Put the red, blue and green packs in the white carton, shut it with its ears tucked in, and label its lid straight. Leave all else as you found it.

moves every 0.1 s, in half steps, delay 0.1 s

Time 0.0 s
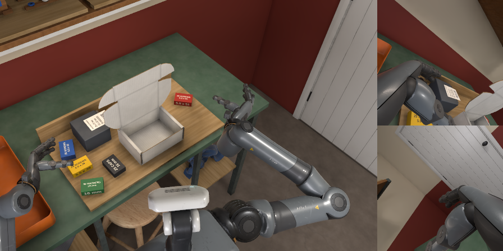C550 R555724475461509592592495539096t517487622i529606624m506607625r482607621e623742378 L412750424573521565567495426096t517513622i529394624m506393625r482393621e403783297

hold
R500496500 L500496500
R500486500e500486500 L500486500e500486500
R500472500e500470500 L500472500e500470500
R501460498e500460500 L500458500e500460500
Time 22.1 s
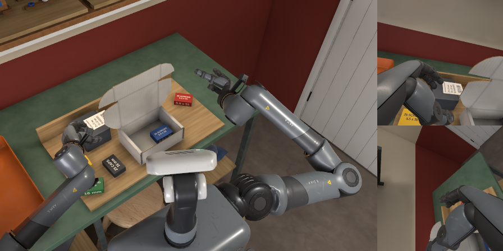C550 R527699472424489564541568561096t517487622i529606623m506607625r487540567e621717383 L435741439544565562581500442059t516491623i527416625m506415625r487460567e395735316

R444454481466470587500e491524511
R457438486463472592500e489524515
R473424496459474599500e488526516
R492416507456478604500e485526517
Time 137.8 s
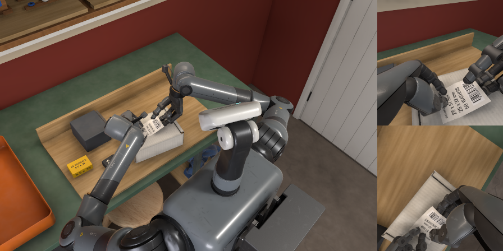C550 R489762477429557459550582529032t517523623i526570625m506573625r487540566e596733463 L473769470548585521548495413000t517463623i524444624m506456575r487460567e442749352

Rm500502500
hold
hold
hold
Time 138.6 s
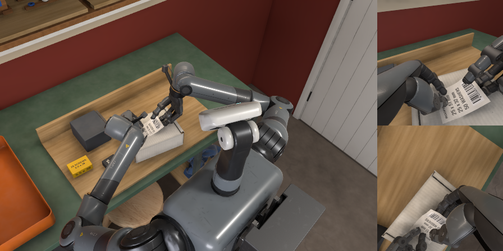C550 R489762477429557459550582528033t517523624i526570625m506575625r487540566e596733463 L473769470548585521548495413000t517463624i524444624m506456575r487460567e442749352

hold
R502502504
R504502505
R504500505
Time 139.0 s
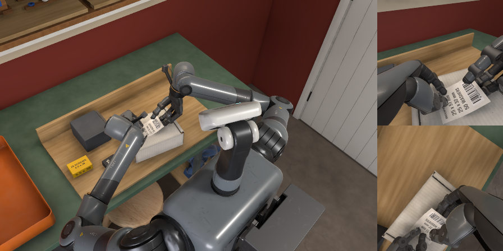C550 R489763478429557459550582529033t517523624i526570625m506575625r487540566e596733463 L473769470548585521548495413000t517463624i524444624m506456575r487460567e442749352

R504500505m500501500
R505502503 Lt497504500
R505502503
hold
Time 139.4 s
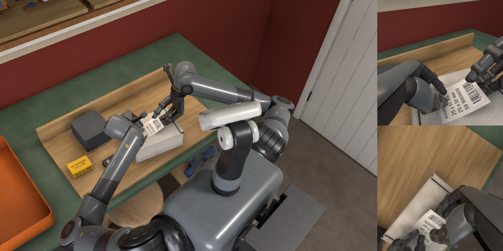C550 R491763478429557459550582529033t517523624i526570625m506575625r487540566e597732463 L473769470548585521548495413000t517463624i524444624m506456575r487460567e442749352

hold
Rm500501500 Lt497504501
Rm500502500
R501500503
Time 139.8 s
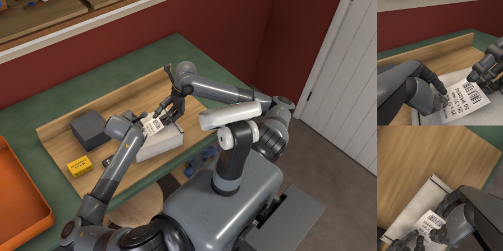C550 R491763478429557459550582529033t517523624i526570625m506575625r487540566e597732463 L473769470548585521548495413000t517464623i524444624m506456575r487460567e442749352

R509496508
R520490514
R530480520m500499500
R538474522 Lt497504501
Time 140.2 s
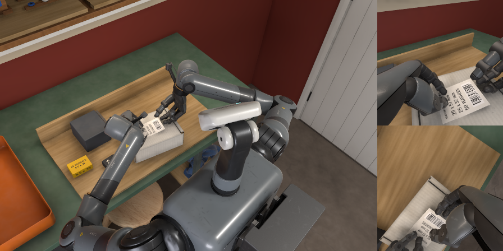C550 R494761480429557459550582528034t517523624i526570625m506577625r487540566e600730462 L473769470548585521548495413000t517464623i524444624m506456575r487460567e442749352

R538468522
R536466521
R528470519
R518478513
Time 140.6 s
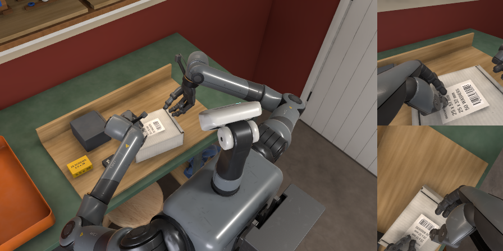C550 R502753485429557459550582529033t517523623i526570625m506576624r487540566e605726461 L473769470548585521548495413000t517464623i524444624m506456575r487460567e442749352

R508490507
R502498504
hold
hold
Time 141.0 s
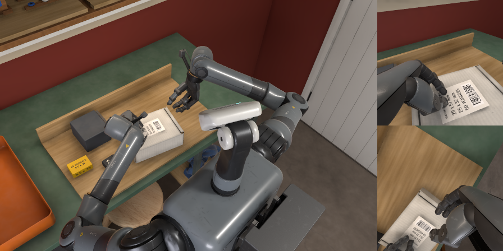C550 R504751486429557459550582528033t517523624i526570625m506576624r487540566e606726461 L473769470548585521548495413000t517464623i524444624m506456575r487460567e442749352

L501512498
L500510488
L498508483
L497508498
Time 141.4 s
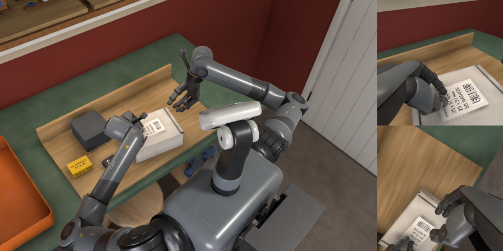C550 R504751486429557459550582528033t517523623i526570625m506576624r487540566e606726461 L473769468548585521548495413000t517462623i524444624m506456575r487460567e442749350

L495508520
L494508534
L498508536
L514508515t499496500
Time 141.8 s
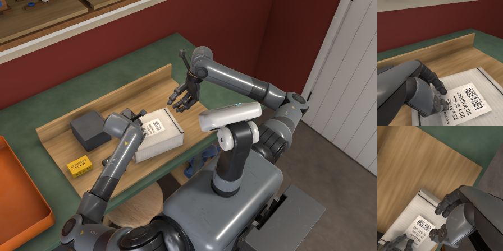C550 R504751486429557459550582529033t517523623i526570625m506576624r487540566e606726461 L472768474548585521548494413004t515471625i524444624m506456575r487460567e443747355

L531508490t499494499
L541508478t500495499
L541506478t500498500
L527504504
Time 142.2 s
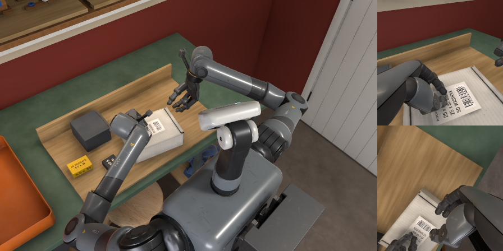C550 R504751486429557459550582529033t517523623i526570625m506576624r487540566e606726461 L479769470547585521549494413000t516461623i524444624m506456575r487460567e444750354

L512504535t500502501
L504506549t501502500
L504508544
L518506517t501499499
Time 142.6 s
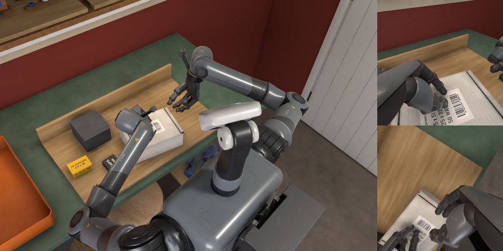C550 R504751486429557459550582528033t517523623i526570625m506576624r487540566e606726461 L481769479548585521548494413000t516465624i524444624m506456575r487460567e447747361

L532504489
L541504478
L540504479
R500500500 L527504497
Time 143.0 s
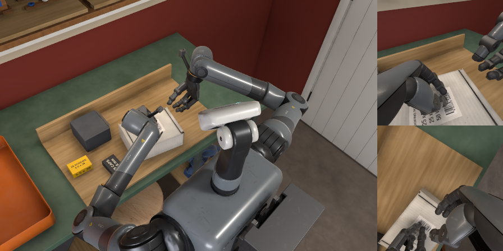C550 R504751486429557459550582528033t517523623i526570625m506576624r487540566e606726461 L488769475547585521548495413000t517462623i524444624m506456575r487460567e449750360

L511504520
L504504533t499503501
L502506532
L502506520
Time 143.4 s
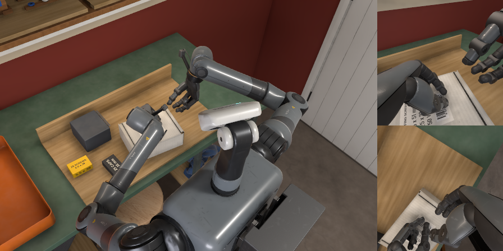C550 R504751486429557459550582529033t517523623i526570625m506576624r487540566e606726461 L490769480548585521548494413000t517466624i524444624m506456575r487460567e452748364

Lt500498500
hold
Lt500497499
Rt500496500i500504500m500499500 L499502502t499500499i500497500
R502498504t500490500i501510500m500504500 L495480501t499507499i501491500e476478505
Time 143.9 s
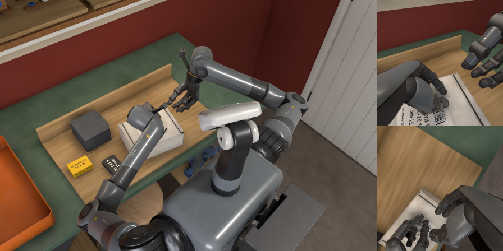C550 R504751486429557459550582529033t517523624i526570625m506576624r487540566e606726461 L490769481548585521548494413000t517465624i524444624m506456575r487460567e452748365

R504492505t500486500i501514500m500509500 L485452494t499515499i501486500e461464503
R507488504m500509500 L469436470502496501500t500518500i502483501e469486482
R508488502 L454438448502492501500t501518500i502482500e472506461
R509488501 L445446436503490502500t500514500i501485500e467508449
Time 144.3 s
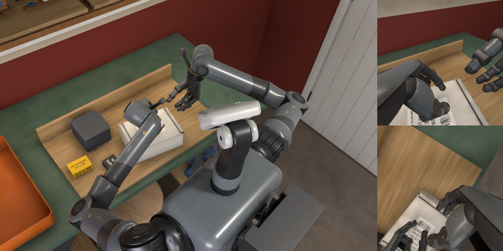C550 R505750487429557459550582528057t517510624i527584625m506584624r487540566e606725461 L485759477547586522550495414021t516480623i526428625m506456575r487460567e445745361

R510486503 L440452432503488502500t500509500e465506440
R509488505 L438460431503488499500e466504439
R509490505 L442464433503490499500
R507488504 L453470442502492501500
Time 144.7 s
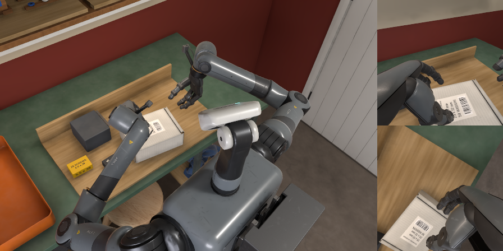C550 R507747488429557459550582528059t517509624i527585625m506585624r487540566e607724461 L472748462544585529558498419038t516491623i527416625m506456575r487460567e437746347

R507490504 L462476455502494501500
R507492504 L472484468502496501500
R505492503 L481488477499496502500
R505492503 L485490482499496502500
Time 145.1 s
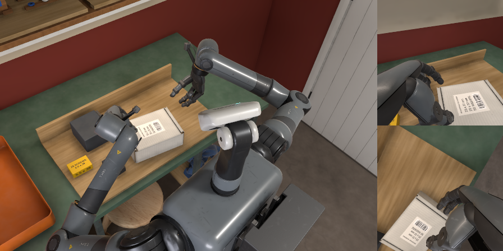C550 R509745489429557459550582528059t517509624i527585625m506585624r487540566e608723461 L464744453542585532562500421039t516491623i527416625m506456575r487460567e435746340

R503494502 L487492483
L490494489
hold
hold
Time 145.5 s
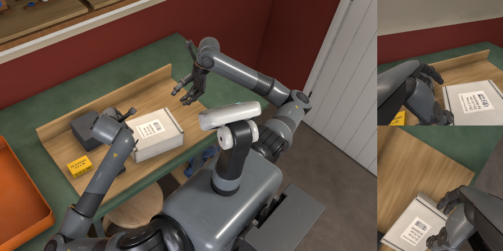C550 R509744489429557459550582528059t517509624i527585625m506585624r487540566e608723461 L462742450541585533563500422039t516491623i527416625m506456575r487460567e434746338

hold
hold
L501500498
R501500498
R502500497
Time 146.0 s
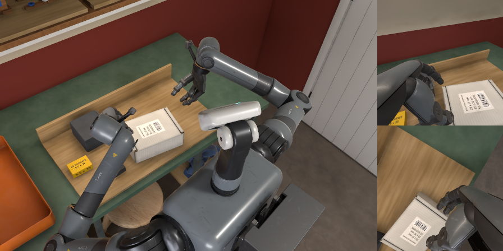C550 R510744489429557459550582528059t517509624i527585625m506585624r487540566e608723461 L462742450541585533563500422039t516491623i527416625m506456575r487460567e434746338

hold
hold
hold
hold
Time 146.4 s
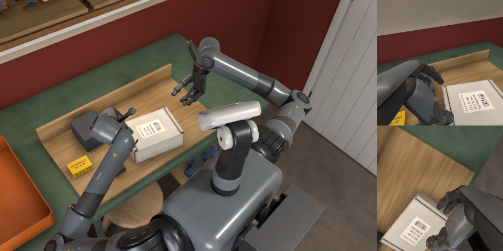C550 R510744489429557459550582528059t517509624i527585625m506585624r487540566e608723460 L462742450541585533563500422039t516491623i527416625m506456575r487460567e434746338

hold
L500500500
hold
hold
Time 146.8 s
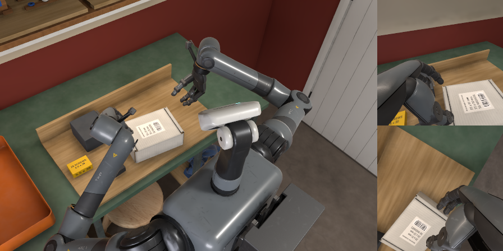C550 R510744489429557459550582528059t517509624i527585625m506585624r487540566e608723460 L462742450541585533563500422039t516491623i527416625m506456575r487460567e434746338

hold
hold
hold
hold
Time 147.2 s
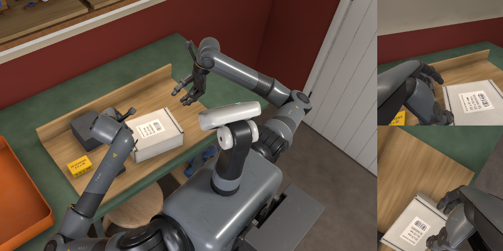C550 R510744489429557459550582528059t517509624i527585625m506585624r487540566e608723460 L462742450541585533563500422039t516491623i527416625m506456575r487460567e434746338

done
